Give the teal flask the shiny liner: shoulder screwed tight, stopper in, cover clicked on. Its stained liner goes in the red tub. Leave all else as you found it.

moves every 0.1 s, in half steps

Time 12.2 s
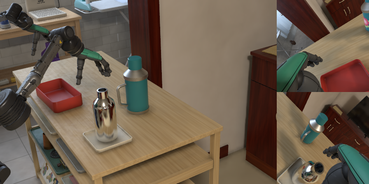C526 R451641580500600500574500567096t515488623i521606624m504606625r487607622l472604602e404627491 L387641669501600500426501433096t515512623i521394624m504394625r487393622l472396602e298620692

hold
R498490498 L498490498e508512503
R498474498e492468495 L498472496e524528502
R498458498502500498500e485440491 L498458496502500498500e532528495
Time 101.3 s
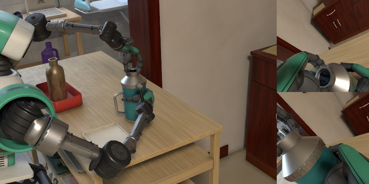C526 R490682622437520575576499564096t516490623i522606624m505601627r489601622l472599605e474674491 L489655623500600500425500434045t516482624i524422625m506421625r491459557l479459552e391606637

L498502504498606500500e447538535
L498502504498602498500
Rt497529502r499493501 L500500504498600498500r500499499
L500500504498598498500e505538508
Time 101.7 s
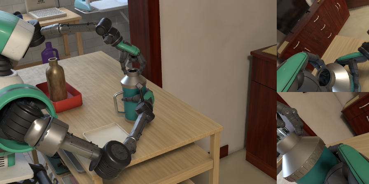C526 R489682622437520575577499564096t516490623i522606624m505601627r489601622l472599605e475674490 L489655623500600501400499505045t516482624i524422625m506421625r490458556l478458551e383615643

L502500504498586498500
L502498502498570500500
L502498502498556500500
L502498502498544498500
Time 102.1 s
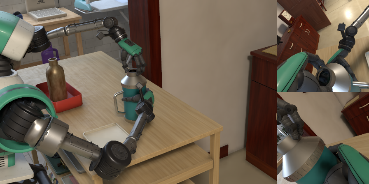C526 R490682622437520575577499564096t516490623i522606624m505601627r488601622l472599605e475675490 L489655624500600500417500556045t517482624i524422625m506421625r490457556l478458551e389620642

L502498500498538500500e529506487
L502498500500538500500
L502498500500538500500t499462487
L500498500500538500500
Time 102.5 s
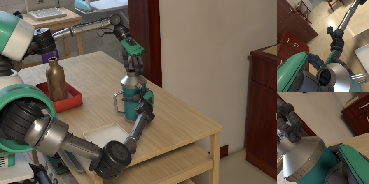C526 R490682622437520575577499564096t516490623i522606624m505601627r488601622l472599605e475675490 L489655624500600500436500577045t520482624i524422625m506422625r490457556l478458551e395622639

L500498500500538500500t496462487
L500498500500538500500
L500498500498532500500
L500498498498522500500t494462487
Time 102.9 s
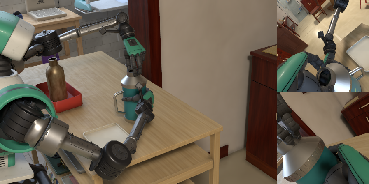C526 R490682622438520576577499564096t517490623i522606624m505601627r488601622l472599605e475674490 L489655624500600500457500590045t521482624i523422625m505422625r490457556l478458551e403623635

L500498498500516500500
R500498500500500500500 L500500502500496500500t490462487
hold
hold
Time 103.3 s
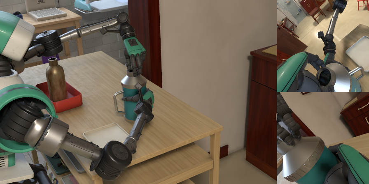C526 R490682622439520577578499563096t517490623i521606624m505601627r488601622l472599605e475674490 L489655624500600500457500590045t521482624i523422625m505422625r490457556l478458551e403623635

Lt490462487
hold
L498500498500500500500t494476494i499513498m501511497
L498500500500496500500t499496500i500502500m500502500
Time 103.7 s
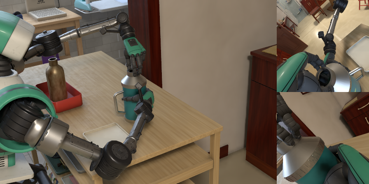C526 R490682623439520576578499563096t516490623i521606624m504601627r488601622l472599605e475674490 L489655624500600500456500590046t520482624i523421625m505422625r490457556l478458551e402623635

Rt495529502m500488500r501493501 L500500500500494500500t500501500i500499500m500499500
Lt500501500i500499500m500499500
L498500500t500501500i500498500m500498500
Lt500502500i500498500m500498500
Lt498507500i500494500m500495500r500501502l500501502
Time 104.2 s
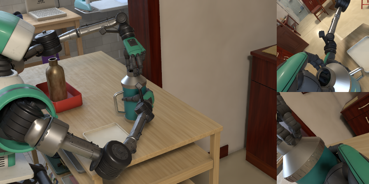C526 R490682623438520576577499563096t516490623i521606624m504601627r488601622l472599605e475674490 L489655624500600500454500589051t521485625i523419626m505419625r490457556l478458551e401623636

L500492500500498500500t497507500i500494500m501494500r500501504l500502504
L500476500500494500500t496507500i500495500m501494500l501503504
L498464502500490500500t496503500i500499500m501498500r500501506l501501505
L497458508500486500500i500501500m501501500
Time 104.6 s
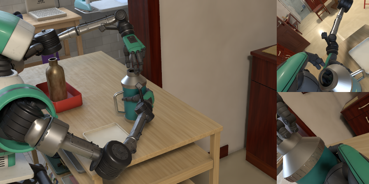C526 R490682623438520576577499563096t516490623i521606624m504601627r488601622l472599605e475674490 L489651625500600500450500587065t517493625i523413626m506413625r490459561l479461555e401621636

L496460524500482500500r500501505l500500503
L493468555500478500500m500501500r500500502
L489486577500474500500r500500502l500500502e481488508
L486512590500472500500e477498512
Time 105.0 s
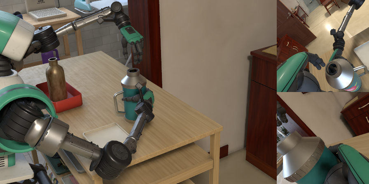C526 R490682622438520576577499563096t516490623i521606624m504601627r488601622l472599605e475674490 L488645635500600500437500577064t515493625i523414626m506414625r490460565l478461558e398618637

L488538589500470500500t500497500i500504500m500505500
L489564577500468500500t500491500i500509500
L491578563502468500500t500490500i500510500m500505500
L494590549502470500500t500497500i500504500m500505500
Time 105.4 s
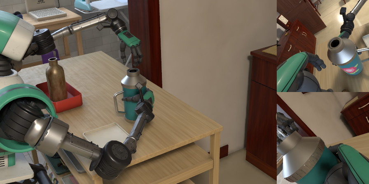C526 R490682622438520576577499563096t515490623i521606624m504601627r488601622l472599605e475674490 L486655651500600499422500563054t515488625i523420626m506418626r490460566l478460559e393624641

L495596537500470498500t500497500i500503500m500505500e464534519
L496600526500468498500t500495499i500504499m500503499
L497598516500470500500t499500500i500501500m500501500
L499592510500472500500t500497500i500502500m500503500
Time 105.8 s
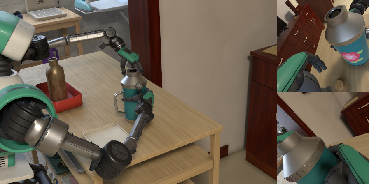C526 R490682622438520576577499563096t515490623i521606624m504601627r488601622l472599605e475674490 L485676658500600500410500543043t515482624i523426625m506423625r490460566l478460559e386631644

L499580506502476500500t500501500i500499500m500501500
L498560502502482500500t500499500
L500538500500488498500
L500516500
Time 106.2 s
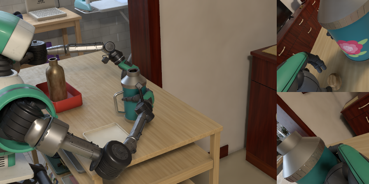C526 R490682622438520576577499564096t515490623i521606624m504601627r488601622l472599605e475674490 L485693660500600500404500527042t515482625i523425625m506424625r490460566l478460559e383637645

hold
hold
hold
hold
L498516498
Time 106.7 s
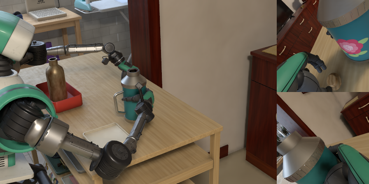C526 R490682622438520576577499564096t515490623i521606624m504601627r488601622l472599605e475674490 L485693660501600500404501527042t515482625i523425625m506424625r490460566l478460559e383637645

L498532498t500497500i500502500m500502500e498504498
L496538498t500491500i500508500m500508500
L498530498t500488500i500511500m500512500
L498520498t500489500i500511500m500512500
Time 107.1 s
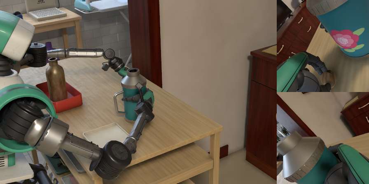C526 R490682622438520576577499564096t515490623i521606624m504601627r488601622l472599605e475674490 L484700659500600500404501527028t515474625i523432625m506431625r490460566l478460559e383639645

Lt500497499i500501500m500501500
Lt501492497i500501499m500501498r500500498l501500498
Rt497529502i500473505r499493501 Lt501486495i499504498m500503497r500500497
Lm500505498l501500497
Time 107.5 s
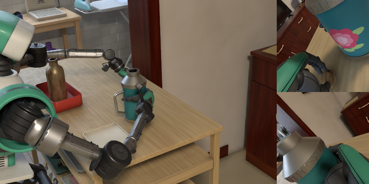C526 R490682622438520576577499564096t515490623i522606624m504601627r488601622l472599605e475674490 L484701659501600500404501527024t515471624i524433625m506433625r490460564l479460558e383639645

Lt501488497i499507498m500506498r500500497
L500496500r500500497l500500498
L500480500500498502500r500500497l500500498
L500456500500494500500r500500497l500500498
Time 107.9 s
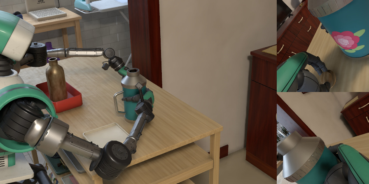C526 R490682622438520576577499564096t515490623i522606624m504601627r488601622l472599605e475674490 L484698659500600500403500526023t515471624i524433625m506433624r490460560l479460555e383638645

L500432498500490500500
L499414494500488500500r500499497l500499498
L499404490500486500500
L501398488500486500500e490452503
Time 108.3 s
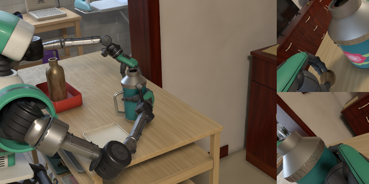C526 R490682622438520576577499564096t515490623i522606624m504601627r488601622l472599605e475674490 L484682658500600500402500518023t515471624i524433625m506433624r490459558l479460553e379632646

L503398484500486502500r499499498l500499498
L502400478500484502500
L503400470500484500500
L505402461500484500500r500498499
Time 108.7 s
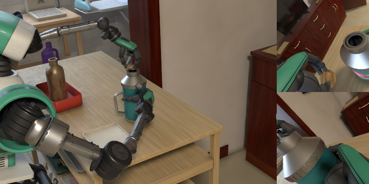C526 R490682622438520576577499564096t515490623i522606624m504601627r488601622l472599605e475675490 L485660654500600500400500506023t515471624i524433625m506433624r490458556l478459551e378622646

L508408451500486502500e509454489
L509418441500486502500e511452487
L510430429500484500500
L511444421500484500500
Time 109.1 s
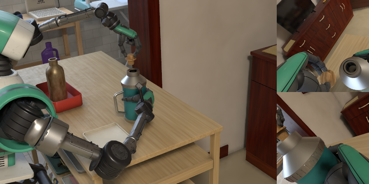C526 R490682622438520576577499564096t515490623i522606624m504601627r488601622l472599605e475674490 L487641639500600500400500493023t515471624i524433625m506433624r490457555l478459551e380613644

L513470417500486502500
L513492419500488502500
L511512441500490500500
L505520467500494500500
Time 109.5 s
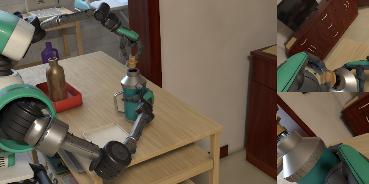C526 R490682622438520576577499564096t515490623i522606624m504601627r488601622l472599605e475674490 L489640624500600500401500484023t515471624i524433625m506433624r490457555l478459551e385609641

L501516488
L500506496
hold
hold
L500500500
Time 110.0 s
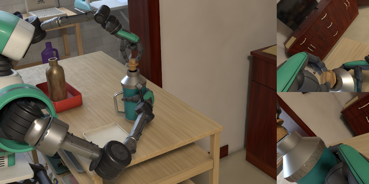C526 R490682622438520576577499564096t515490623i522606624m504601627r488601622l472599605e475674490 L489641623500600500401500484023t515471624i524433625m506433624r490457555l478459551e385609641

L502504504497498510500e515490491
Rr501493501 L507506505496498520500
L506506503496500522500
L504510502
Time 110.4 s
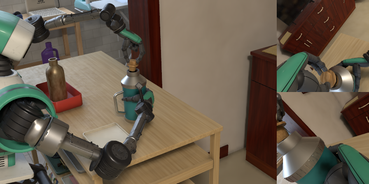C526 R490682622438520576577499564096t516490623i522606624m504601627r488601622l472599605e475674490 L490643624488599498402488483023t515471624i524433625m506433624r490457555l478459551e390608638

L502508502
L504504502
L508502501
L508502499502500498500
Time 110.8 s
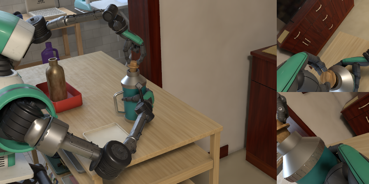C526 R490682622438520576577499564096t515490623i522606624m505601627r488601622l472599605e475674490 L491644624487599497402486483023t515471624i524433625m506433624r490457555l478459551e392608637

L504502500501500494500
L496502500503500490500
L490504499503500484500
L486504499502500482500
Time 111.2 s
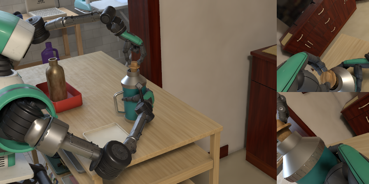C526 R490682622438520576577499564096t515490623i522606624m505601627r488601622l472599605e475674490 L491645624494600499402494483023t515472624i524433625m506433624r490457555l478459551e388609640

L490506499501500488500
L494510499
L498512498
L498510500500500500500
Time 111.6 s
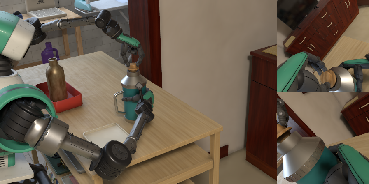C526 R490682622438520576577499564096t515490623i522606624m505601627r488601622l472599605e475674490 L490647624500600500401500483023t515471624i524433625m506433624r490457555l478459551e385611642

L498510500
L500512500t502489498
L500508500t501495499i500503499m500503499
Lt499500500i500499500m500499500
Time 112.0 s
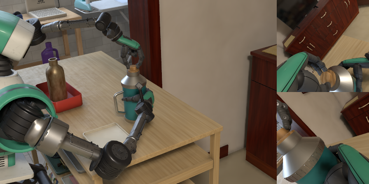C526 R490682622438520576577499564096t515490623i522606624m505601627r488601622l472599605e475674490 L489649624500600500401500483023t516472624i524433625m506434624r490457555l478459551e384612642

Lt500501499
Li500498500m500498500
Lt500501500
Lm500499500
Lt500501500m500499500
L500488498t500507500i500493500m500493500r500501502l500501501
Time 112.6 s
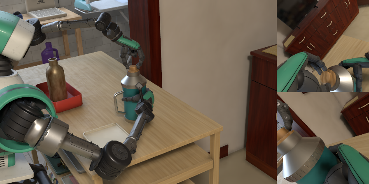C526 R490682622438520576577499564096t515490623i522606624m505601627r488601622l472599605e475674490 L489649624500600500401500483029t515474624i524431625m506431624r490457555l478459551e384612642

L500474498500498500500t500513501i500487501m500487501r500504504l501503503
L499472506500496500500t500518501i500483501m500483501r500501505l501502505e498486496
L496482518500494500500t500516500i500486500m500485500r500501503e496490498
L493500537500492500500m500491500r500500506e490498503
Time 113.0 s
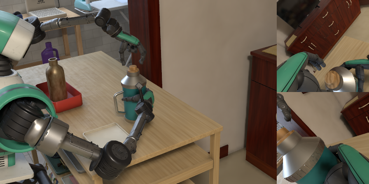C526 R490682622438520576577499564096t515490623i522606624m505601627r488601622l472599605e475674490 L489645625500600500402500481058t515489625i524416626m506416625r490459560l479461555e384610642

L491518557500490500500i500496500l500499503
L490532571500488500500r500501504
L487546581500486500500r500500502l500500502
Rt498529502i499473505 L487552585500486500500l500500501
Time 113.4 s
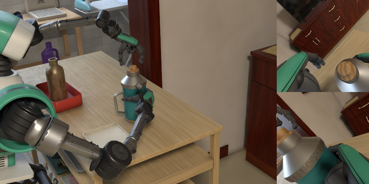C526 R490682622438520576577499564096t515490623i522606624m505601627r488601622l472599605e475674490 L487651640500600500404500472071t515496624i524410626m506410625r490460565l478460558e380613644

L487556585500486500500l500500501
L487558581502484498500l500500501e485522509
L487558581502484498500e489520507
L487558579500484500500e494520505
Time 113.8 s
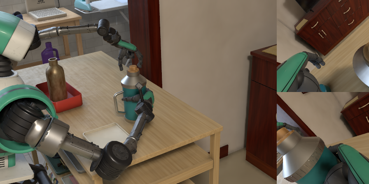C526 R490682622438520576577499564096t516490623i522606624m505601627r488601622l472599605e475675490 L485664658500600500408500462072t515496624i524410626m506410625r490460566l478460559e378619646

L487560579500484500500e500524504
L489564577502486500500e502524502
L488568573502486500500e506526501
L490566567500484498500e512524501
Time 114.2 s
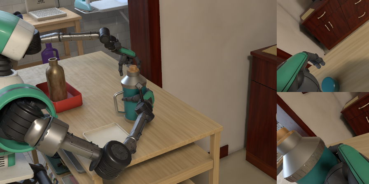C526 R490682622438520576577499564096t516490623i521606624m504601627r488601622l472599605e475674490 L482676674500600500412500453072t515496624i524410626m506410625r490460566l478460559e378624646

L491568559500486498500
L494556543502488500500
L496544522502492500500
L499526508
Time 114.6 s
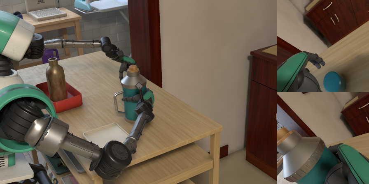C526 R490682622438520576577499564096t516490623i521606624m504601627r488601622l472599605e475674490 L481690685500600500417500444072t515496624i524410626m506410625r490460566l478460559e381629646

hold
L500500500
L500500500500498500500
hold
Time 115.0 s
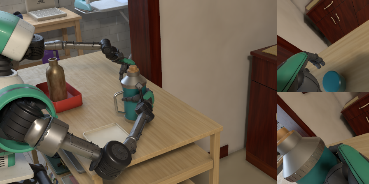C526 R490682622438520576577499564096t516490623i521606624m504601627r488601622l472599605e475674490 L481692685500600500418500443072t515496624i524410626m506410625r490460566l478460559e381630646

hold
L498500500
L498512498
L498528498
